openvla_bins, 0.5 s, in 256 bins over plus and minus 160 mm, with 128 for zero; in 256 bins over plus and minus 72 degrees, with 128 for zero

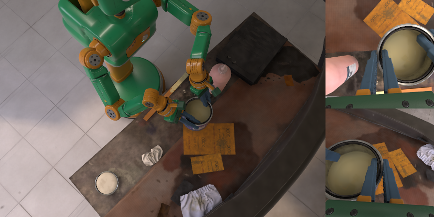R 130 62 1064, 75 43 50, -35 90 -25, 10. L 175 -25 1083, 29 50 82, -68 71 -19, 9. Camera 1223, -1 -26 -97

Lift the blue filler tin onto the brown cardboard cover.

206 107 134 128 126 119 1 199 104 133 127 126 118 0
